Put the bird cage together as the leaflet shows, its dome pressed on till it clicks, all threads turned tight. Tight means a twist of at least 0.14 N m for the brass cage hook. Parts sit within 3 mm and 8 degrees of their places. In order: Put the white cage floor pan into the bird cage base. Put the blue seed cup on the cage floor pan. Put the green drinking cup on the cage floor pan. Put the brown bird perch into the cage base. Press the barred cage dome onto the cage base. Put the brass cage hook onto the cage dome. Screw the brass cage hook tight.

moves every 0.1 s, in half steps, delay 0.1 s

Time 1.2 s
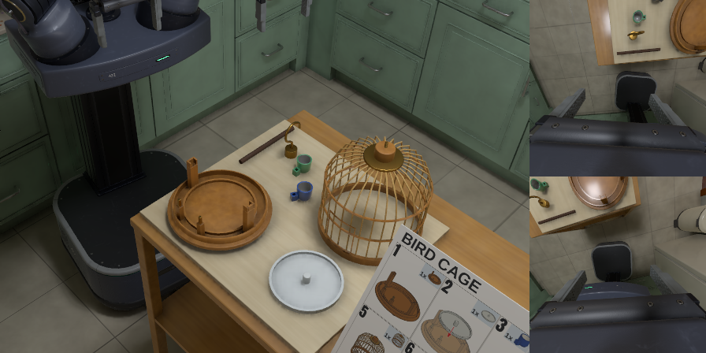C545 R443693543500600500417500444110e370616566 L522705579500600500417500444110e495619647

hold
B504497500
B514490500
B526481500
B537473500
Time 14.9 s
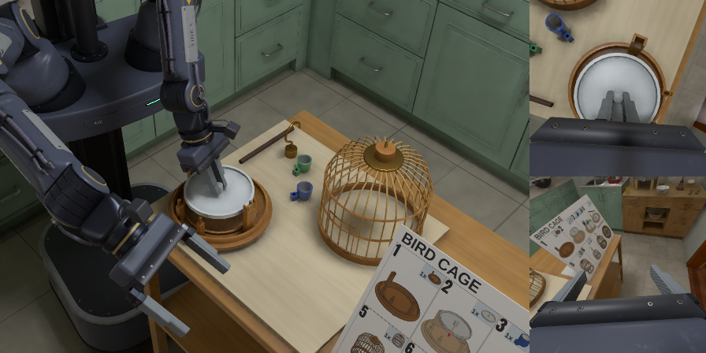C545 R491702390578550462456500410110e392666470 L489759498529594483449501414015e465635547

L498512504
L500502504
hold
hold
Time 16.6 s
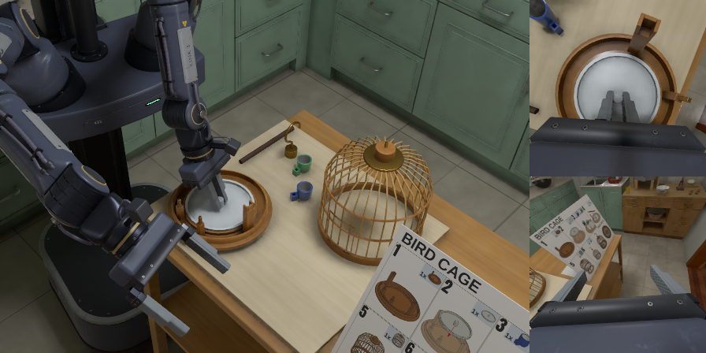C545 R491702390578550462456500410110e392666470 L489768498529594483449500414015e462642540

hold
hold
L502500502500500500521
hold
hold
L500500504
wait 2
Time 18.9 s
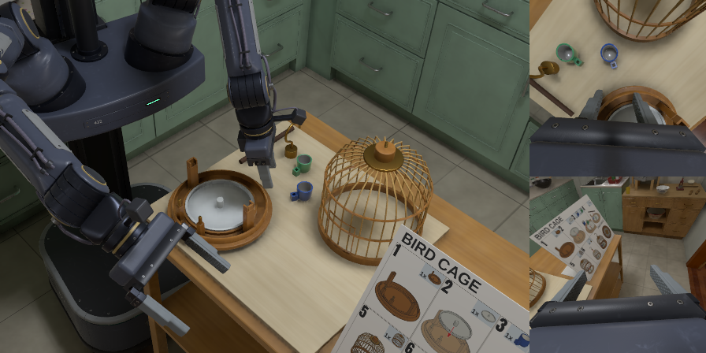C545 R491702390578550462456500410110e392666470 L518757509520598499492500400052e488636553

L575516521500472508500
L555522517500482506500
L534524510500488504500
L516516505
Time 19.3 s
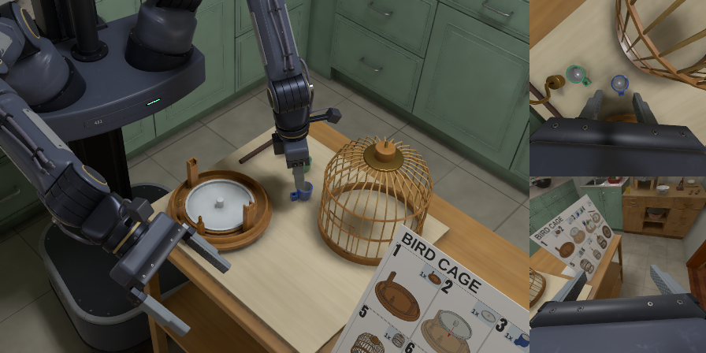C545 R491702390578550462456500410110e392666470 L532761512514599502510501401052e501641556

L508506504498496500500
hold
L500500502
hold
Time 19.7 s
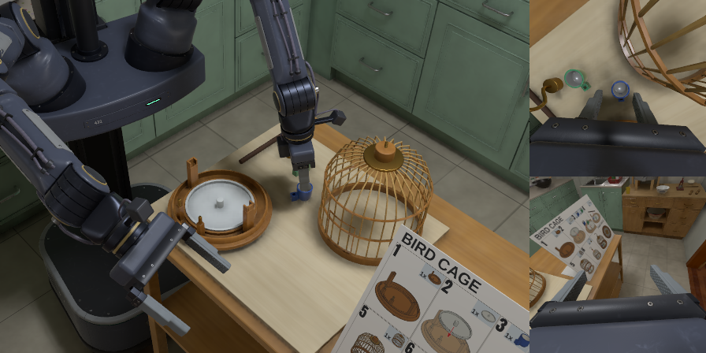C545 R491702390578550462456500410110e392665470 L534763513514599501513500401052e503643555

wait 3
L502512498500506500500
L504526496502512500500
L506534496502510500500
L506532498
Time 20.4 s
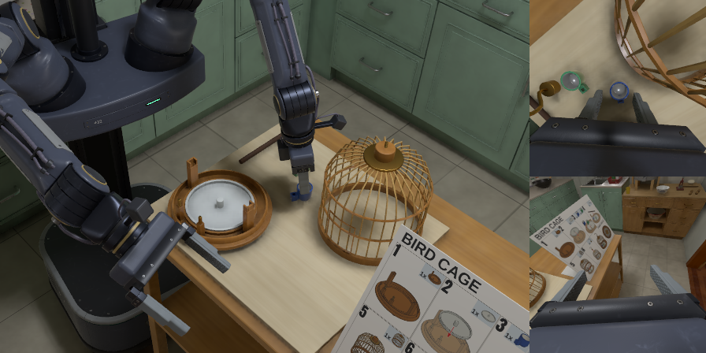C545 R491702390578550462456500410110e392666470 L534766512514599502509501400052e504645554

L504530502498502498500
L502524502
L500514502500500500500
L502504502
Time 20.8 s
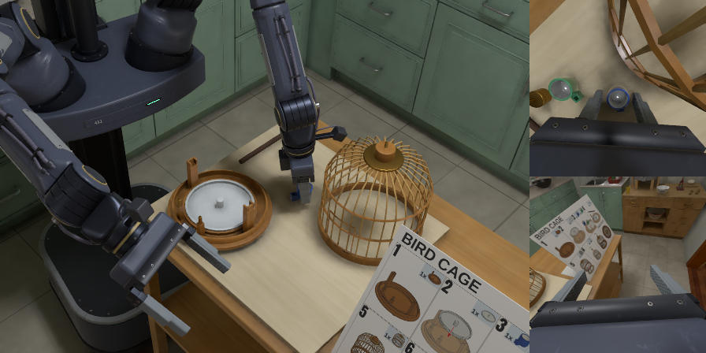C545 R491702390578550462456500410110e392665470 L535772512514599501506500400052e505650551

hold
L498498502500500500460
L498498502500500500460
L500498502500500500460
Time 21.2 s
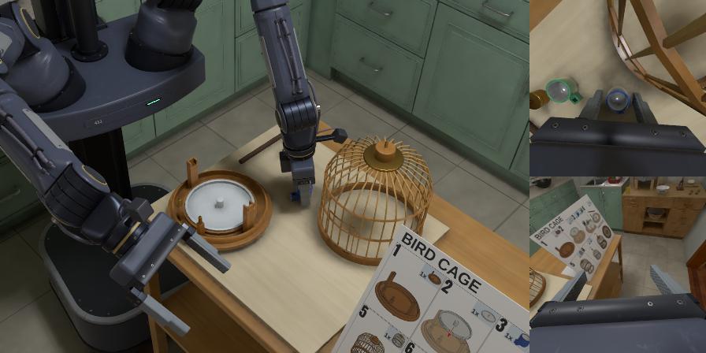C545 R491702390578550462456500410110e392665470 L536773512514599502506501400052e505650550

hold
hold
L498500502498500500464
hold
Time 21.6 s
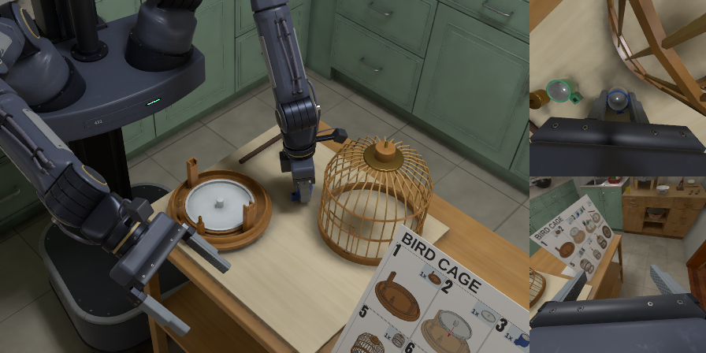C545 R491702390578550462456500410110e392665470 L536773512514599502506501400034e506650551

L498500502500500500500
hold
hold
hold
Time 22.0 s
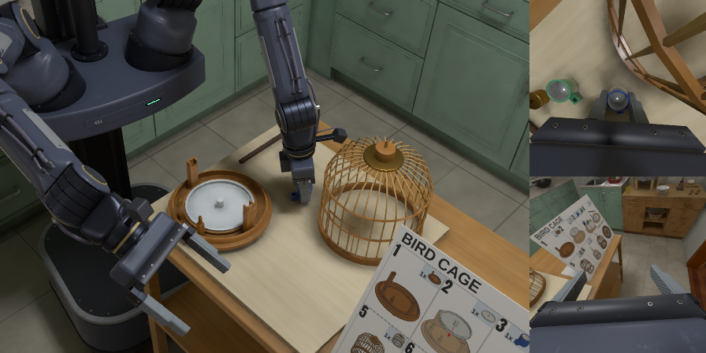C545 R491702390578550462456500410110e392665470 L536773512514599501506500400034e505650551

hold
L494474500500498500500
L484450497500496500500
L458440490500492500500
L435446485500488500500
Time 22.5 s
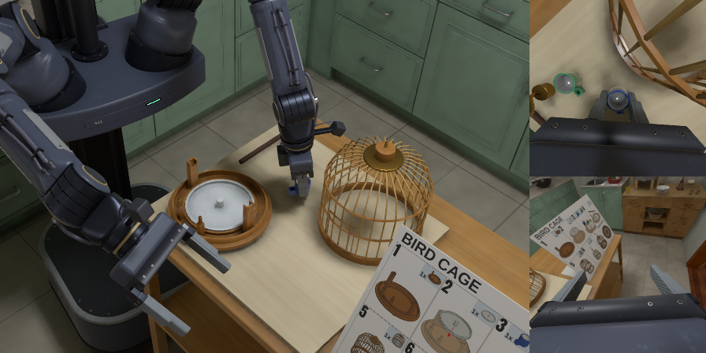C545 R491702390578550462456500410110e392666470 L533766511514599502508500400034e504647552

L417456478500484500500
L409464476500480500500
L405472476500478500500e441482485
L403474476500476500500e443486485
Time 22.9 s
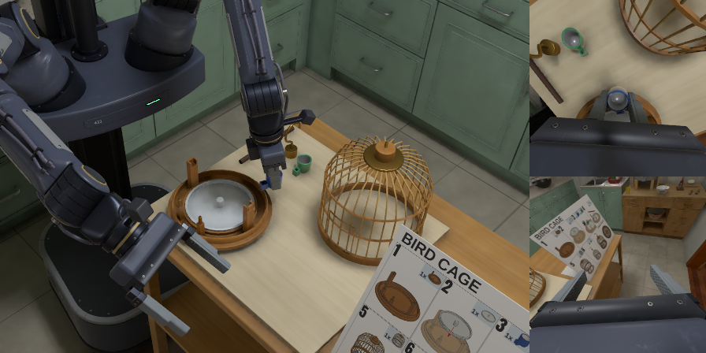C545 R491702390578550462456500410110e392666470 L515758506514599503521500402034e491639551

L403478474500478500500
L403480476500478500500
L401480475500478500500
L405482474500480500500
